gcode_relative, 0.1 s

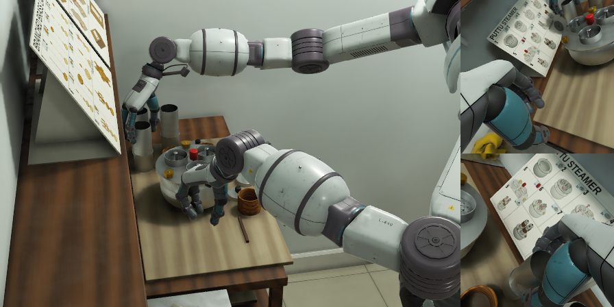R 925 -173 140, 0 0 -100, 60 80 0, 66, tips 21 15 153, 33 101 155, 9 101 154. L 660 304 206, 0 0 -100, -87 49 0, 33, tips 22 -31 153, 34 -84 155, 9 -84 154. Base. Camera 452 1608 1174, 10 -85 -52, -99 -12 1

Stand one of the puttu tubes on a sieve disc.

T1 G91 G1 X0.0 Y0.0 Z0.0 A0.0 B0.0 C0.0 S63.0
T1 M100 (thumb) -0.1 2.6 0.0
T1 M100 (index) 0.1 -1.6 0.0
T1 M100 (middle) 0.1 -1.6 0.0
T2 G91 G1 X0.0 Y0.0 Z0.0 A0.0 B0.0 C0.0 S32.5
